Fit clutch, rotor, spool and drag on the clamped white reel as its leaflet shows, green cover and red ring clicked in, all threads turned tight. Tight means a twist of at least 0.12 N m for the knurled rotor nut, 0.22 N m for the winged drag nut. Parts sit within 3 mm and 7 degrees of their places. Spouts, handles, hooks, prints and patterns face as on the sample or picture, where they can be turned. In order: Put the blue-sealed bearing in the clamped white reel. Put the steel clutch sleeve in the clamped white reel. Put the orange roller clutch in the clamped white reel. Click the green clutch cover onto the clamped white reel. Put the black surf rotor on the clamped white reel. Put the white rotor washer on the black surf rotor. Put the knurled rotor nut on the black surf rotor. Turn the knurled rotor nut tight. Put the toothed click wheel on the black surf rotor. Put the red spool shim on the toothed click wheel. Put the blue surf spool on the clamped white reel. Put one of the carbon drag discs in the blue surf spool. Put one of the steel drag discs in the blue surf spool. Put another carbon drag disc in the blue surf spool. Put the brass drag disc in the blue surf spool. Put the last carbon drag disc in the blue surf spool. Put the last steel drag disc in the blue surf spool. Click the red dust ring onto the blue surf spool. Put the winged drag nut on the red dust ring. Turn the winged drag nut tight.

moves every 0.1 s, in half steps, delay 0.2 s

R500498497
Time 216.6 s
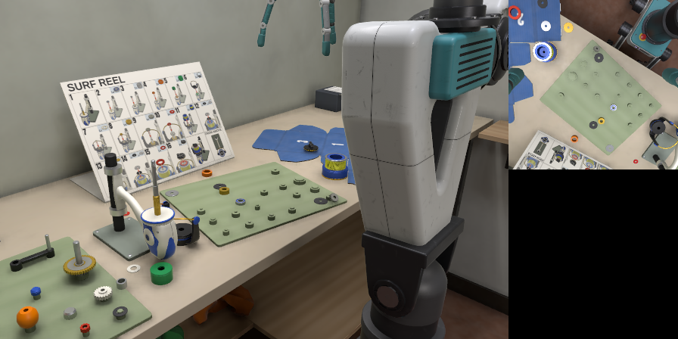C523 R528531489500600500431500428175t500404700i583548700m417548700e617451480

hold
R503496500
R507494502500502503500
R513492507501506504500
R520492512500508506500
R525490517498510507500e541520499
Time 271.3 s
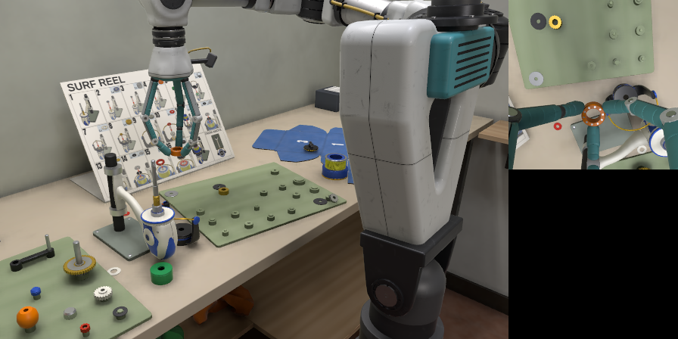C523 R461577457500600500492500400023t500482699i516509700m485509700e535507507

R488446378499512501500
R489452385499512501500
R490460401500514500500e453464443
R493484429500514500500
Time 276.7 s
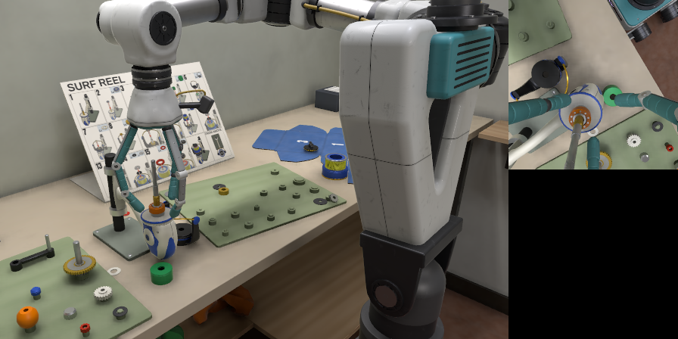C523 R462589418499600500467500405064t500461699i533519700m467519700e514508490

R496586482499502499500
R492584491
R496568496
R499542496
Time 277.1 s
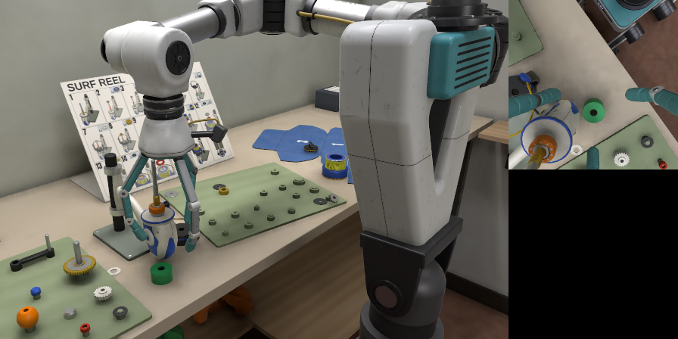C523 R467599410500600500463500407086t500450699i543525700m457525700e510513486

hold
hold
hold
hold
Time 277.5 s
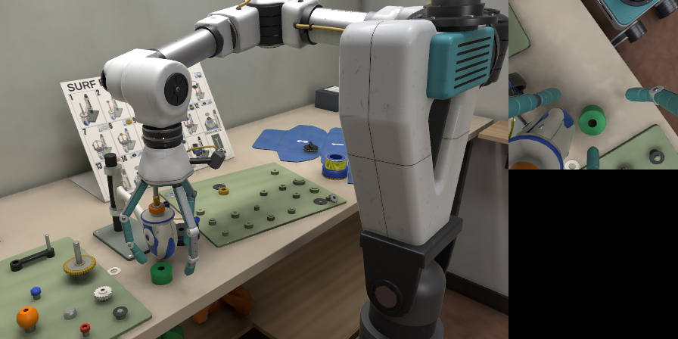C523 R466608410500600500463500407087t500450699i543525700m457525700e509518486

R499516499
R497532500
R499540499
R497534497
R500520497
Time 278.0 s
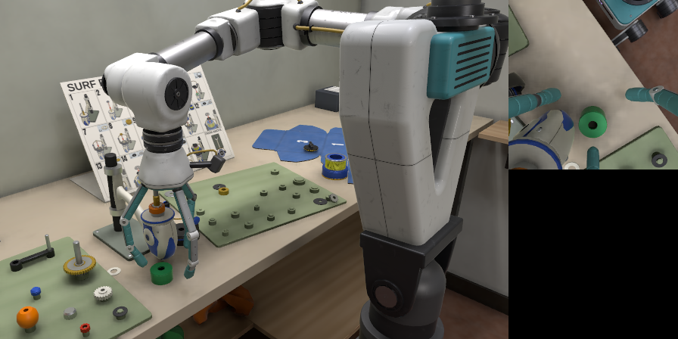C523 R466611410500600500463500407087t500450699i543525700m457525700e509519486

R500510497
hold
hold
hold
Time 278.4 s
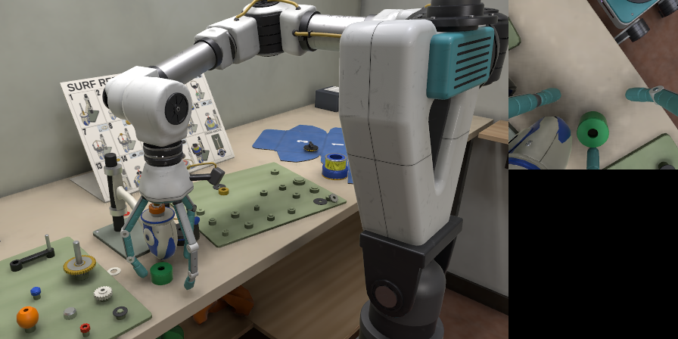C523 R466615410500600500463500407087t500450699i543525700m457525700e508522485

Rt500503500i498499500m502499500
Rt500505500i496497500m504498500
Rt500505500m504498500
Rt500505500i496497500m504498500
Rt500505500i495498500m505497500
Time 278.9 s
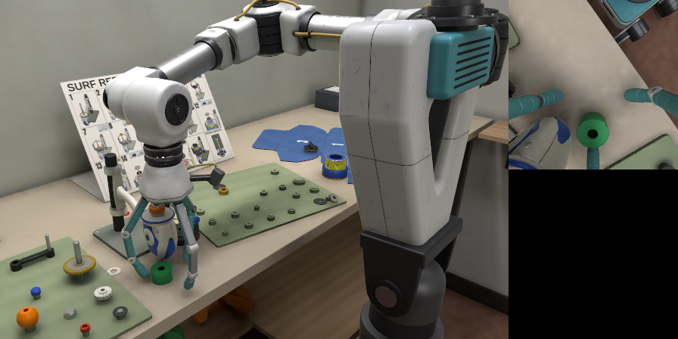C523 R466616410500600500463500407080t500454699i540523700m460523700e508522485

Rt500505500i495498500
Rt500505500i495498500m505497500
Rt500505500i495497500m505497500
Rt500505500i495497500m505497500
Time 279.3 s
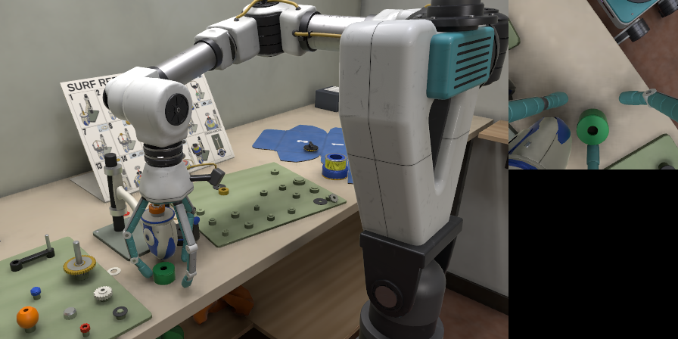C523 R466616410500600500463500407068t500460700i535520700m465520700e508522485

Rt500505500i495497500m505497500
Rt500505500i495497500m505497500
Rt500505500i495497500m505497500
Rt500505500i495497500m505497500
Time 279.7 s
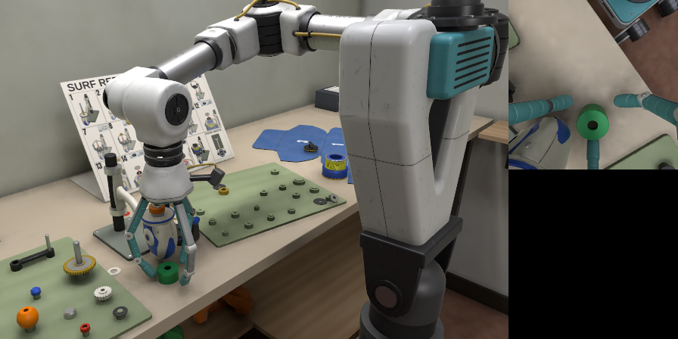C523 R466616410500600500463500407054t500467700i529517700m471517700e508522485

Rt500505500i495497500m505497500
Rt500505500i495497500m505497500
Rt500505500i495497500m505497500
Rt500505500i495497500m506497500
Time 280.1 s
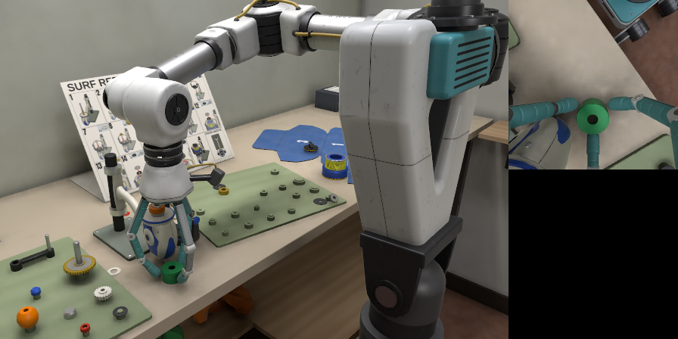C523 R466616410500600500463500407040t500474700i522513700m477513700e508522485

Rt500502500i497498499m503498499
Rt500511496i485491494m515491494
Rt500521492i472484488m528484488
Rt500528489i465480483m536480483
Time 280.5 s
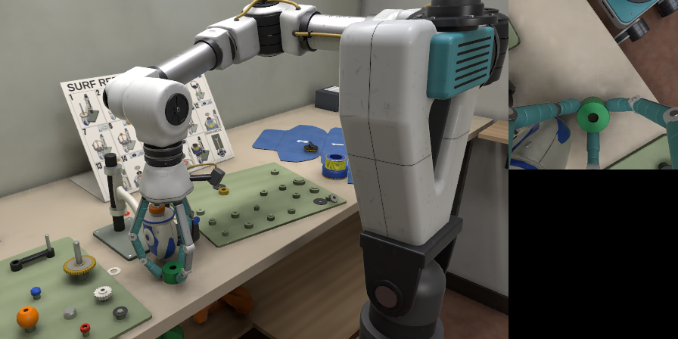C523 R466615410500600500463500407034t500476700i520512700m479512700e508522485

hold
Rt500525491i466479484
Ri467478484
hold
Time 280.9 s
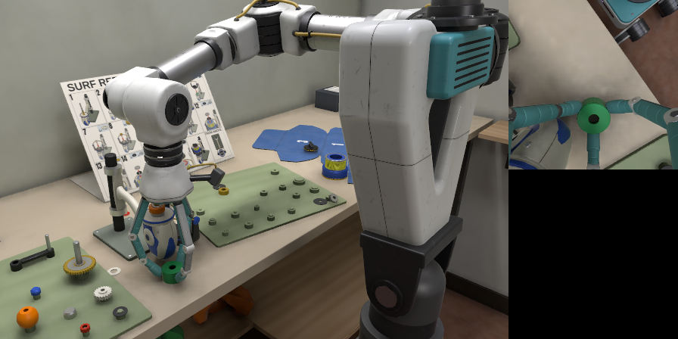C523 R466616410500600500463500407031t500479698i518512699m480511699e508522485

hold
R500484497
R500468497
R499444499
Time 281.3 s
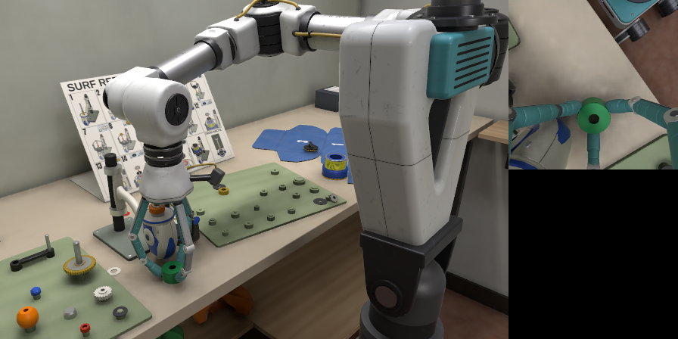C523 R466616410500600500463500407031t500479698i518512699m481512699e508522485

R500424500
R500400497
R500382497
R501370496
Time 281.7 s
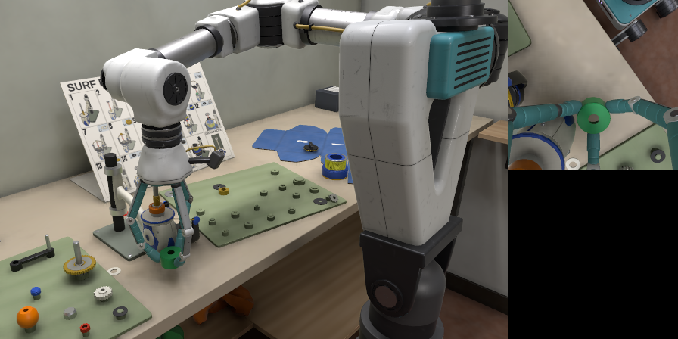C523 R465606410500600500463500407031t500479698i518512699m481512699e509518486

R500366497
R499364499500496500500
R493368504500492500500
R484382518499488501500
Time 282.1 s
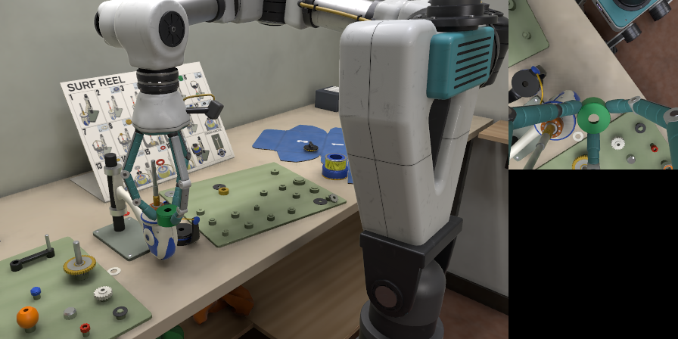C523 R465585410500600500463500407031t500479698i518512699m481512699e511507486

R474402536497484500500
R468430556497484500500
R466454566499488499500
R475484552500492500500
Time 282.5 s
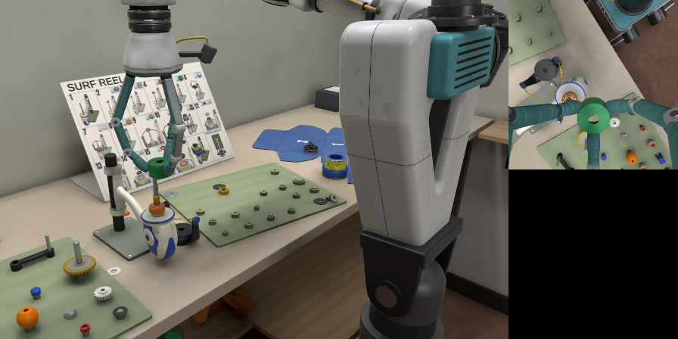C523 R463566414500600499470499405031t500479698i518512699m481512699e514498487

R485508531
R494516511501496501500
hold
hold
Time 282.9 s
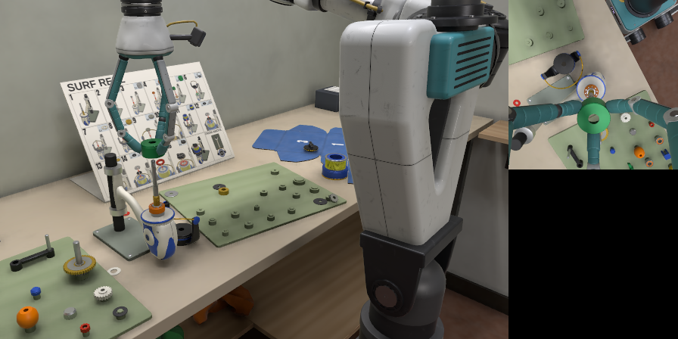C523 R459563423500600498475498403031t500479698i518512699m481512699e517497490

hold
R499512496t500524492i466479484m536480483
R499528496
R499556496
R500576497
